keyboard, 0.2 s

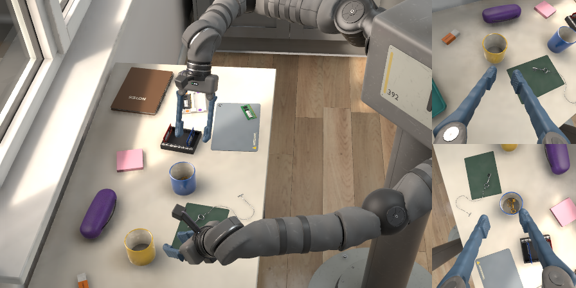R -118 1124 1149, -14 88 -45, -96 -1 29, 60. L -151 1173 831, -51 71 49, 69 0 72, 30. Camera 1289, -4 71 70, 100 5 0

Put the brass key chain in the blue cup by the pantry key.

R> d10 r7 w11 k6 j2
